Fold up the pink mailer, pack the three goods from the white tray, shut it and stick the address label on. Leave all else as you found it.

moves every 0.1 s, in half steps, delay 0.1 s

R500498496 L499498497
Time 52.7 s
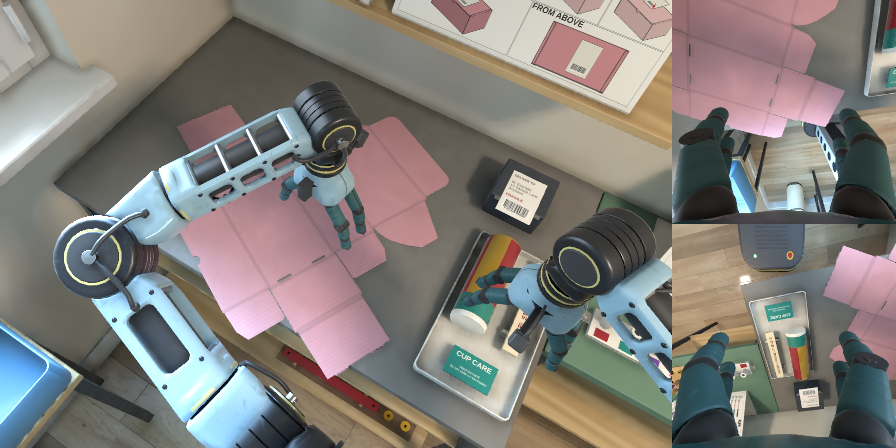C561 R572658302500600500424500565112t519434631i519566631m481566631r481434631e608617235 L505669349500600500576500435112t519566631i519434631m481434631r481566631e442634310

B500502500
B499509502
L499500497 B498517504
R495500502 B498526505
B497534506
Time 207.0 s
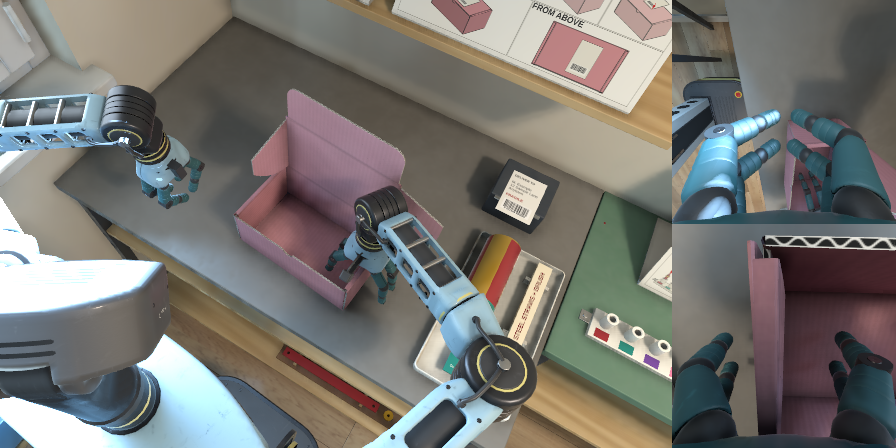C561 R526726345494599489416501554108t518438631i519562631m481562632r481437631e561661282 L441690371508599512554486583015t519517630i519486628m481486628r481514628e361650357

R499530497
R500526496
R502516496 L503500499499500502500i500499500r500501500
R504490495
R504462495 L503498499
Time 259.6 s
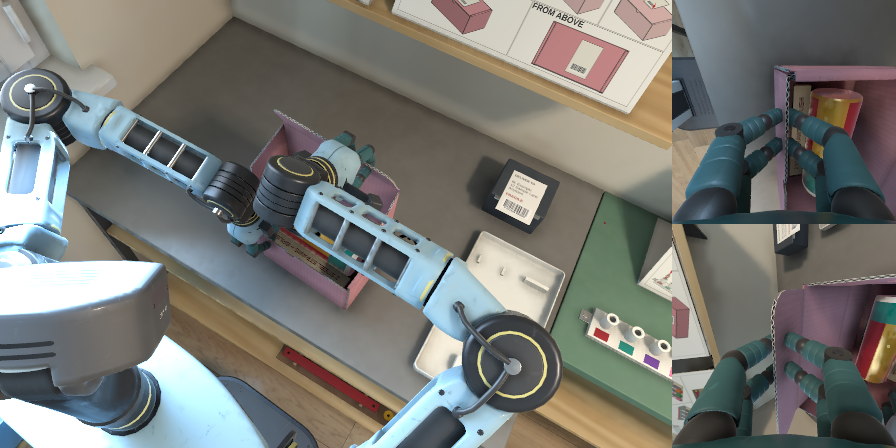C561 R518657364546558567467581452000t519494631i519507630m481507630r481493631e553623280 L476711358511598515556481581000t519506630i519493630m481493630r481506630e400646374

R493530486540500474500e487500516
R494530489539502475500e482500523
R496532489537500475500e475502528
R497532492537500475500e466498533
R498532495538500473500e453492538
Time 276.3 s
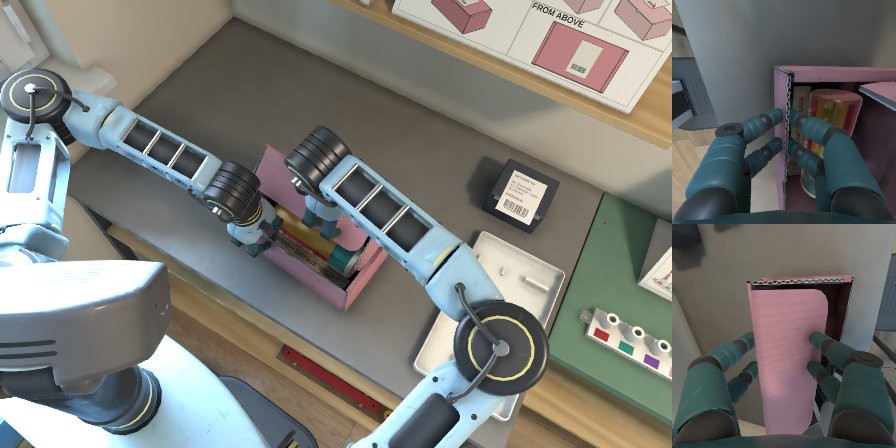C561 R512679356517596524445529422052t519466631i519534631m481535632r481466631e552627284 L476711358511598515556481581000t519506630i519493630m481493630r481505630e399646374

Ri500499501m500498500
hold
Rt500502500m500497499
Ri500498500r500503499 L499496497503500499500t500488494i500517491m500518490r500483491
Rm500497499 L498494499503500497500t500501500i500501500m500499500r500499500
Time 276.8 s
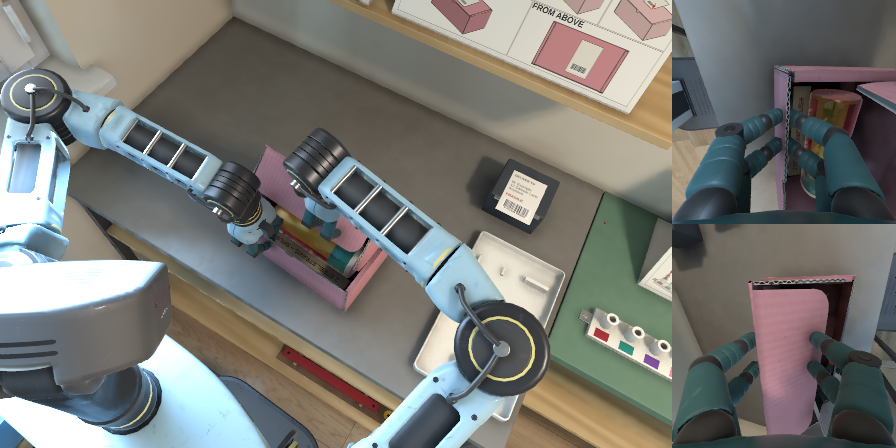C561 R512679356517595525445530422051t519467631i519534632m481534631r481467631e552626284 L476711358511598515556481581000t519506630i519493630m481493630r481505630e399646374

Rt500502500 L496494498503502497500t500502500i500498500m500498500r500502500
L496494498506502496500t500504500i500496500m500496500r500504500
Ri500498499m500498500r500503500 L495476496506502496500t500510500i500490500m500490500r500511500
Ri500497499 L494446493509502495500t500512500i500489500m500490500r500513500
L490430487509500495500t500502500i500498500m500499500r500503500
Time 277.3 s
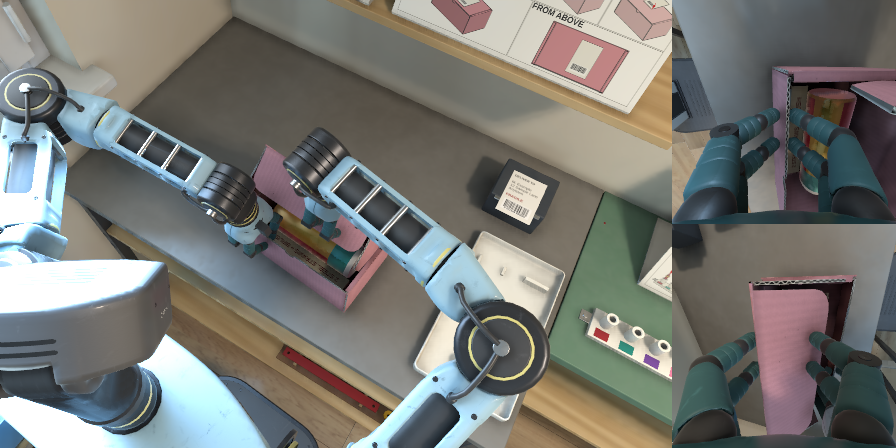C561 R512680356517595525445530422051t519467631i519534631m481533631r481467631e552626284 L476709358513597518556477579012t519514630i519486631m481485631r481513631e398645374

L482440475509500493500
L476470466t500497500e483480493
L470504459503500499500t500497500i500504500m500504500r500496500
L475532463499500502500t500497501i500504501m500504501r500496501
L485552478i500504500r500496500
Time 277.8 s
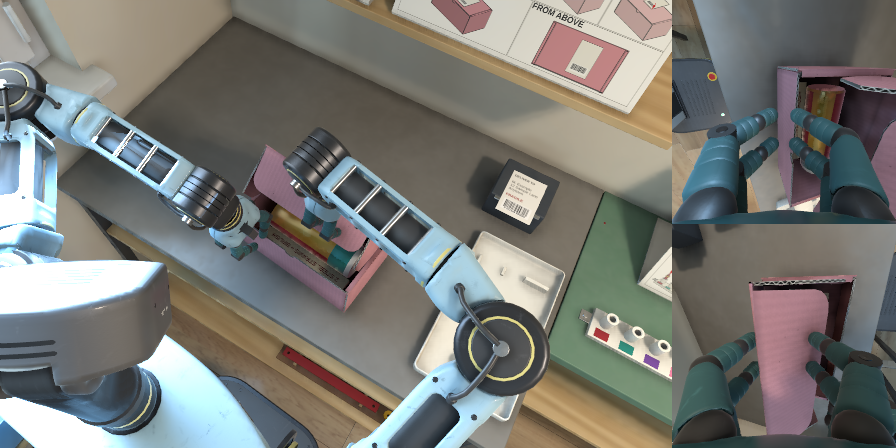C561 R512679356517595525445530422050t519467631i519533631m481533631r481467631e552627284 L472702353517596523556471578011t519513630i519487631m481487631r481513631e394641373

R495506491506500496500 L498552495t500496500i500505500m500504500r500495500
R487516479517500486500 L508542508501500498500t500495500i500505500m500505500r500495500
R481528468528500480500 L509524510t500495500i500505500m500506500r500495500
R476536464535500474500i500498500 L506512507t500495500i500505500m500505500r500495500
R476540464537500475500t500501499 L504504502503500499500t500497499i500505498m500505498r500495498
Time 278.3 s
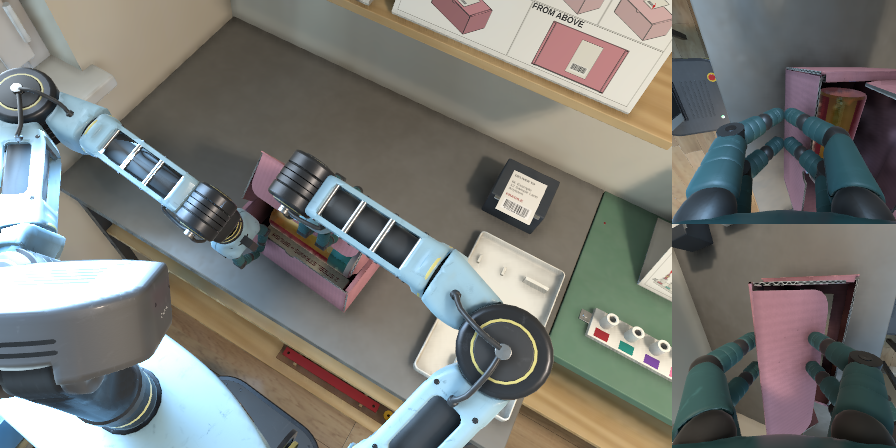C561 R510682353525591534447542426050t519467631i519533631m481533631r481467631e552625282 L472710353517596523556472578000t519507631i519493631m481493632r481507631e395645374

R476544464535500474500 Lt500489494i500517491m500517491r500483491
R479546467535500474500 Lt500494498i500510496m500510496r500490496
R480548470536500472500 Lt500497499i500506498m500506498r500494498
R481548472535500474500 Li500505498m500505498r500495498
R484548476532500477500t500502500
